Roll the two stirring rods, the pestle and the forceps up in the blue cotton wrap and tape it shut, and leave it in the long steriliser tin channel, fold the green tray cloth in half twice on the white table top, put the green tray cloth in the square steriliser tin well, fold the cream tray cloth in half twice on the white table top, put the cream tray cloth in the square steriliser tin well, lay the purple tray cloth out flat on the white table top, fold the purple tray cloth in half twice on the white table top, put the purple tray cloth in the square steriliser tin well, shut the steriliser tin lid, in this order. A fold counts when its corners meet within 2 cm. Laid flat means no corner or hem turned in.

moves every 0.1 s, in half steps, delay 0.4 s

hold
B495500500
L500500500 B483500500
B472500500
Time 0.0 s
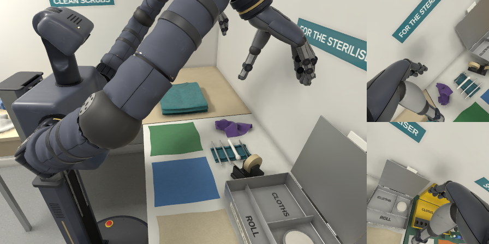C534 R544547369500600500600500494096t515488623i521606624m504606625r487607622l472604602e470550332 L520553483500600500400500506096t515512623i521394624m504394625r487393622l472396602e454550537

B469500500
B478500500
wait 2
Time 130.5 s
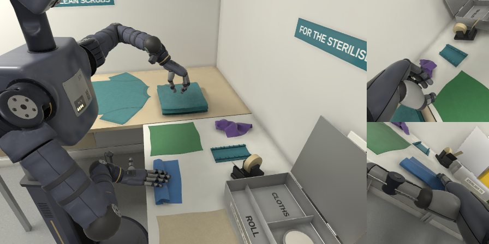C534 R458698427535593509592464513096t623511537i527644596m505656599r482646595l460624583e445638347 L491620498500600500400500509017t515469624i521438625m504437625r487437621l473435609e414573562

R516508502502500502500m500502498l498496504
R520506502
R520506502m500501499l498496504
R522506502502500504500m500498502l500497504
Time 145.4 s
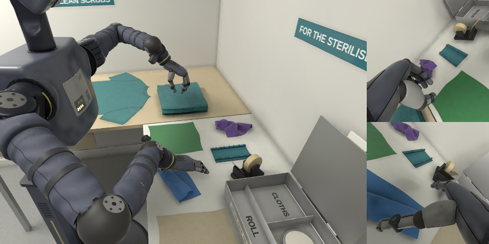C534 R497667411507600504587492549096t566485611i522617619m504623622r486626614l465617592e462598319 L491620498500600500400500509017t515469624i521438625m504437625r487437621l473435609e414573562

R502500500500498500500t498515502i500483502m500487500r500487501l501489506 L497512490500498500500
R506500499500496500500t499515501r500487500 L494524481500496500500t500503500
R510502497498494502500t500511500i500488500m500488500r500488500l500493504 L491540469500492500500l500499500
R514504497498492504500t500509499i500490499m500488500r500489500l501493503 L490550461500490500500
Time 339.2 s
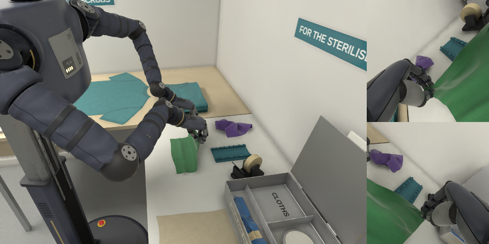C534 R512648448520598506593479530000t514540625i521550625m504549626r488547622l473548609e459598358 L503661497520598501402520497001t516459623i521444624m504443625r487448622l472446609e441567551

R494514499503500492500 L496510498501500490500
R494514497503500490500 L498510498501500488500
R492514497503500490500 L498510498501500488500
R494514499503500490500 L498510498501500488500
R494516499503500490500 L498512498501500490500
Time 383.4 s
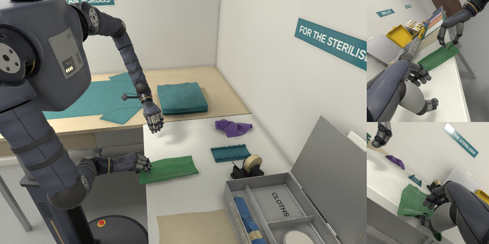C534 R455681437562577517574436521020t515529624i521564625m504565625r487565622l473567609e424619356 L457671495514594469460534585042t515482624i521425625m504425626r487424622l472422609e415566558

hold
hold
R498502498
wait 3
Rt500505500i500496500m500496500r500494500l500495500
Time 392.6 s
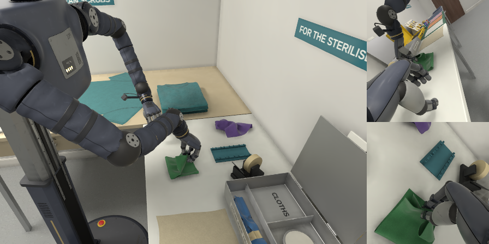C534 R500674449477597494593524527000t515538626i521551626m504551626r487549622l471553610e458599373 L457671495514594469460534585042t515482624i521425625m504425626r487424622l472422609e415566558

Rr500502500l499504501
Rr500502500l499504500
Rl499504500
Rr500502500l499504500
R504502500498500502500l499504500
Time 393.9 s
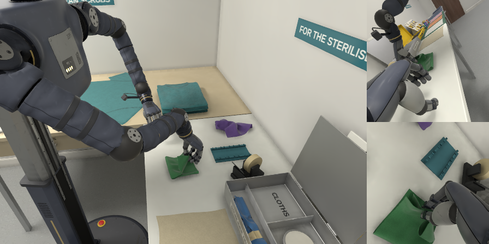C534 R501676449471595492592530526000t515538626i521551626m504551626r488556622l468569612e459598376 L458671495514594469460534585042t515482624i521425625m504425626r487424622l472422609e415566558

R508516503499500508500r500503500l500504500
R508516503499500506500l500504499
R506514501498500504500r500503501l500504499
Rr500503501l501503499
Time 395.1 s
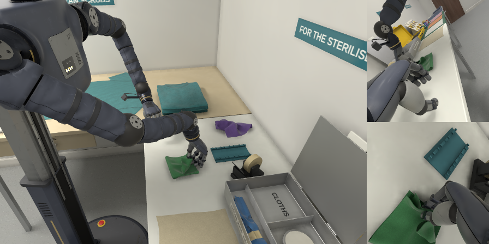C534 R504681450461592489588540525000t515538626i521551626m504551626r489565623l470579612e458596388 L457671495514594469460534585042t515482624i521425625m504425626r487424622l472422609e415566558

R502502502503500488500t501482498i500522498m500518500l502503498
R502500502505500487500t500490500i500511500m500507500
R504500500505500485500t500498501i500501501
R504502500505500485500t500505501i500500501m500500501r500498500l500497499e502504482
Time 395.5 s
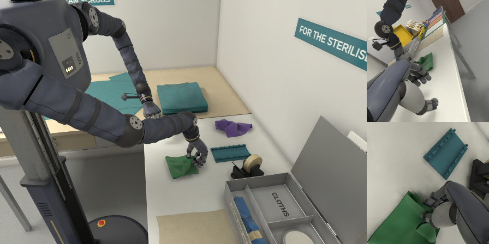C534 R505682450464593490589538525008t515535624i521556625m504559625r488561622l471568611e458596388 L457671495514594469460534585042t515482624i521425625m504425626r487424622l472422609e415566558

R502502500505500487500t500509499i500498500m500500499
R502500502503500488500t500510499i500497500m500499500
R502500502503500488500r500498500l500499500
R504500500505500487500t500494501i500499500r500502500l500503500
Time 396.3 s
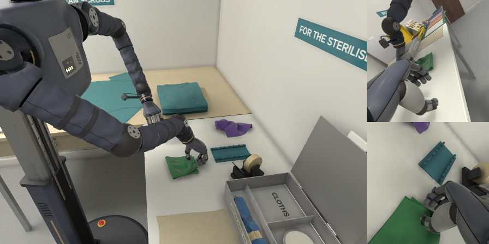C534 R507682451483598495595518527023t516532623i521569625m504571625r488568622l473570609e458599380 L457671495514594469460534585042t515482624i521425625m504425626r487424622l472422609e415566558

hold
R501500490502500498500
R502498482502500496500
R504498478502500496500
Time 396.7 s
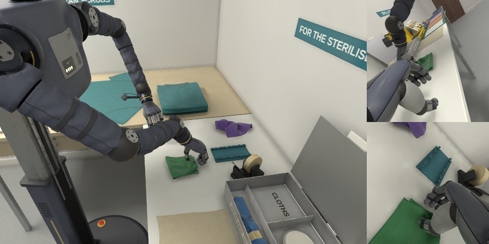C534 R508682451490599497596510527032t515524624i521570625m504570625r488571622l473573609e457600378 L457671495514594469461534585042t515482624i521425625m504425626r487424622l472422609e415566558

R506500477
R508500477
R510500479
R512500483
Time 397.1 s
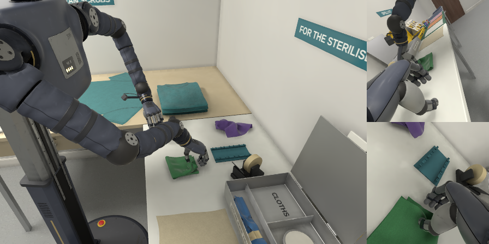C534 R508681449492600497596508527032t515523624i521570625m504570625r488571622l473573609e456601375 L457671495514594469460535585042t515482624i521425625m504425626r487424622l472422609e415566558

R514500480500500498500
R514500480
R514500482
R514498482
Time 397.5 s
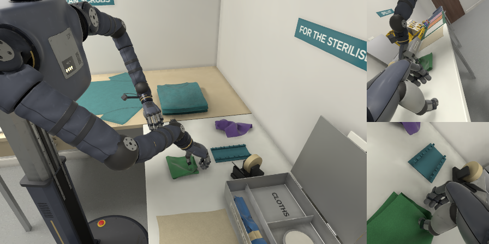C534 R510682444493600498596507527032t515523624i521570625m504570625r488571622l473573609e457601371 L457671495514594469460534585042t515482624i521425625m504425626r487424622l472422609e415566558

R514498482
R514498484e511490489
R516498484
R514496484
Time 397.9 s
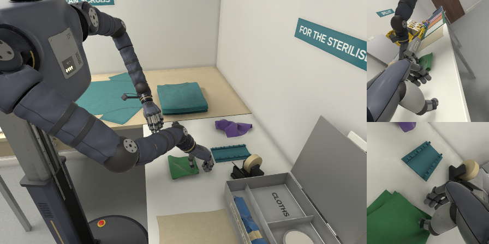C534 R513682440494600498596507527032t515523624i521570625m504570625r488571622l473573609e457600368 L457671495514594469460534585042t515482624i521425625m504425626r487424622l472422609e415566558

R512496485
hold
R502500496
hold
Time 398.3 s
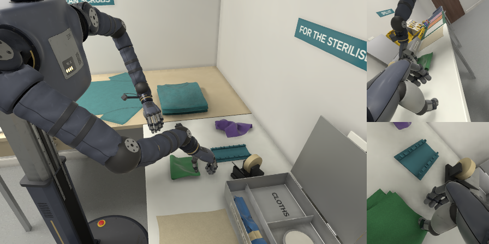C534 R516681436494600498596507527032t515523624i521570625m504570625r488571622l473573609e459599366 L457671495514594469460534585042t515482624i521425625m504425626r487424622l472422609e415566558

hold
R498502496
R495502492
R493506491
R495508494
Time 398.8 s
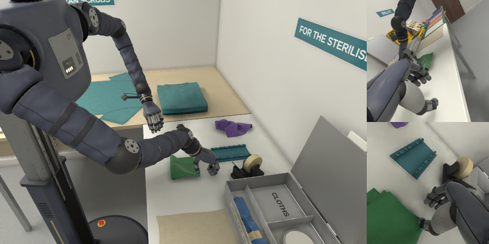C534 R518681435494600498596507527032t515523624i521570625m504570625r488571622l473573609e459598365 L457671495514594469460534585042t515482624i521425625m504425626r487424622l472422609e415566558

R496506502
R497502510
R497502514
R499500514
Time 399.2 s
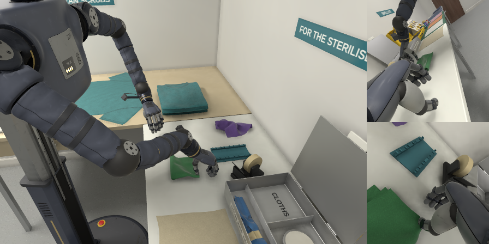C534 R517682433494600498596507527032t515523624i521570625m504570625r488571622l473573609e459599364 L457671495514594469460534585042t515482624i521425625m504425626r487424622l472422609e415566558

R499500512
R499500510
R497500512
R497498512
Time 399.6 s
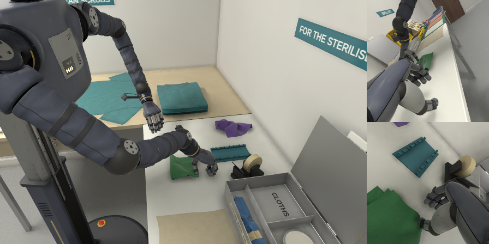C534 R516683435494600498596507527032t515523624i521570625m504570625r488571622l473573609e459599365 L457671495514594469460534585042t515482624i521425625m504425626r487424622l472422609e415566558

R497498512
R499500510
R499500506
hold
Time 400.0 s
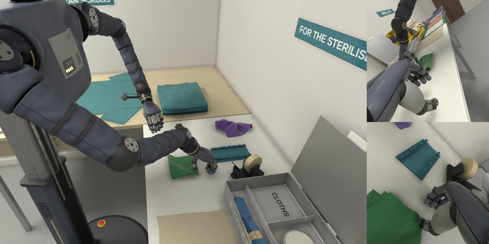C534 R516682438494600498596507527032t515523624i521570625m504570625r488571622l473573609e458599368 L457671495514594469460534585042t515482624i521425625m504425626r487424622l472422609e415566558

hold
hold
R500490498t500498500i500502500m500502500r500502500l500502500
R500480498
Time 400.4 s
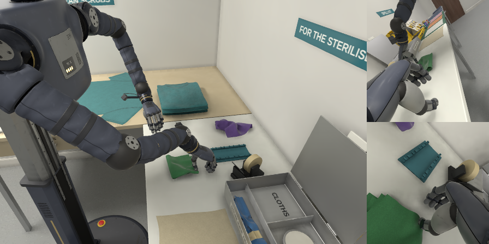C534 R516682440494600498596507527032t515523624i521570625m504570625r488571622l473573609e458600370 L457671495514594469460534585042t515482624i521425625m504425626r487424622l472422609e415566558

R501474492500498504500
R500474484499498506500
R499480474497498510500
R495488468495494515500e516480476
R494492464494494517500
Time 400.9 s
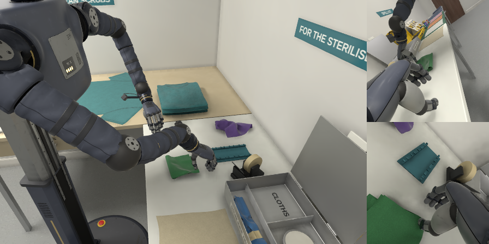C534 R515679440493600498596507528035t515522624i521572625m504572625r488572622l473575609e459599368 L457671495514594469460534585042t515482624i521425625m504425626r487424622l472422609e415566558

R496492464494494517500
R497496468496494517500
R497498474496496517500
R494504481493496515500
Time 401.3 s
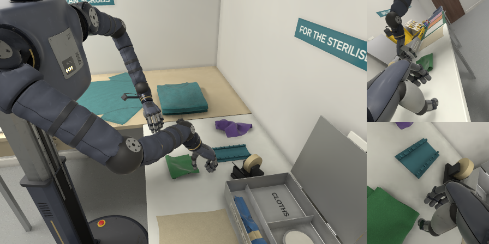C534 R515676434485599495594516530035t515522624i521572625m504572625r488572622l473575609e461596363 L458671495514594469460534585042t515482624i521425625m504425626r487424622l472422609e415566558

R493508489493496515500
R493510495495498513500
R496510496495498513500
R494510497495498513500
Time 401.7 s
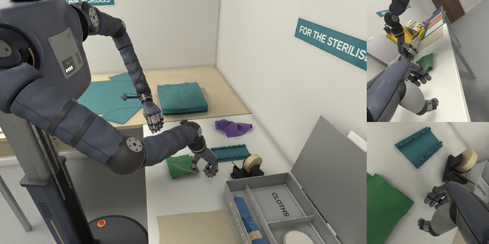C534 R513675427473596490590529533035t515522624i521572625m504572625r488572622l473575609e463593360 L457671495514594469461534585042t515482624i521425625m504425626r487424622l472422609e415566558

R496510496495498513500
R496508496495498511500
R496506498497498508500
hold
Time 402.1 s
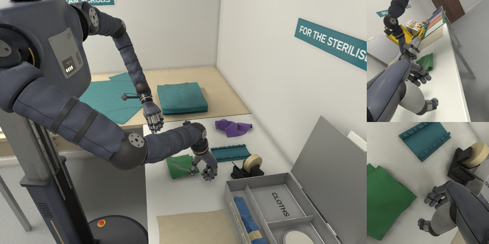C534 R511677426463592486586539533035t515522624i521572625m504572625r488572622l473575609e464593363 L457671495514594469460534585042t515482624i521425625m504425626r487424622l472422609e415566558

hold
R500500498498500500500
hold
R500500500500500500500
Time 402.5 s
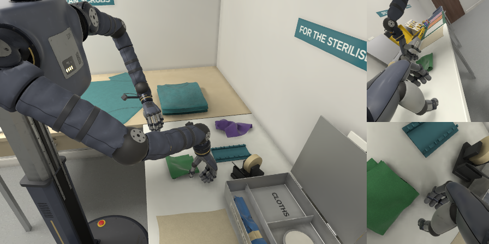C534 R510679425457589483582546533035t515522624i521572625m504572625r488572622l473575609e464592367 L457671495514594469460534585042t515482624i521425625m504425626r487424622l472422609e415566558

Rt500495500i500505500m500504500r500505500l500504500
R496500500500504502500m500505500l500505500
R494502501498506502500
R494502501498506504500
R494502501498506504500
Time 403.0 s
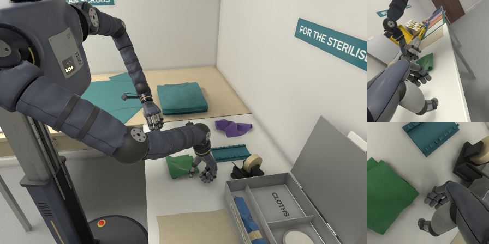C534 R510679425457588482582547533035t515522624i521572625m504572625r488572622l473575609e464592368 L457671495514594469460534585042t515482624i521425625m504425626r487424622l472422609e415566558

R494502503498508504500
R494502503498508504500
R492502503500506504500
R492502503500506502500
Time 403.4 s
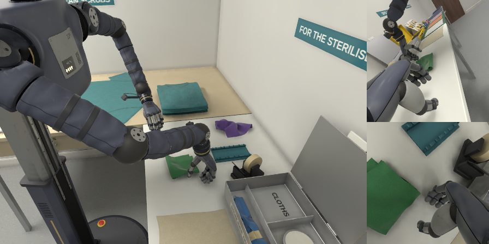C534 R509679425454587483582549530045t515517624i521577625m504577625r487577622l473580609e464593368 L457671495514594469460534585042t515482624i521425625m504425626r487424622l472422609e415566558

R494502501498508502500
R494500501498508504500
R494500503498506504500
R494502503498506504500
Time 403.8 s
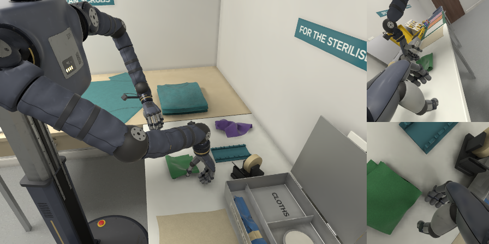C534 R508679426451586485582551525045t515517624i521577625m504577625r487577622l473580609e464593370 L457671495514594469460534585042t515482624i521425625m504425626r487424622l472422609e415566558

hold
hold
hold
R498500504
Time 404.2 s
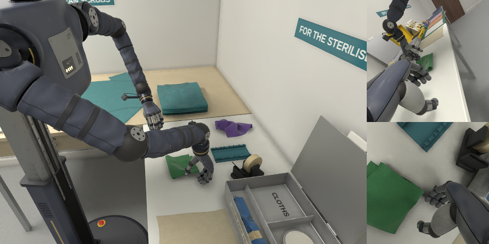C534 R506680426448584487582554520045t515517624i521577625m504577625r487577622l473580609e464593371 L457671495514594469460534585042t515482624i521425625m504425626r487424622l472422609e415566558

R497500510
R497500514
R497500514
R495500515
R495500513
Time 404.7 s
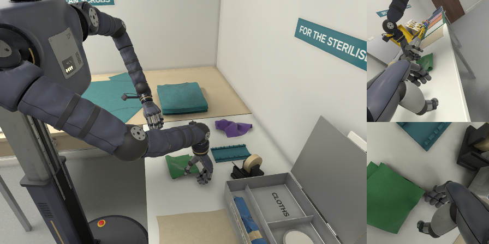C534 R506680427447584488582555518045t515517624i521577625m504577625r487577622l473580609e464593371 L457671495514594469460534585042t515482624i521425625m504425626r487424622l472422609e415566558

R497500512
R497500512
R497496512
R497494512
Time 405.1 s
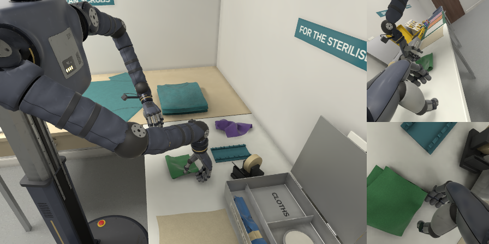C534 R505680430447584488582555518045t515517624i521577625m504577625r487577622l473580609e463593374 L457671495514594469460534585042t515482624i521425625m504425626r487424622l472422609e415566558

R497492512
R497490510
R497490510
R497494510
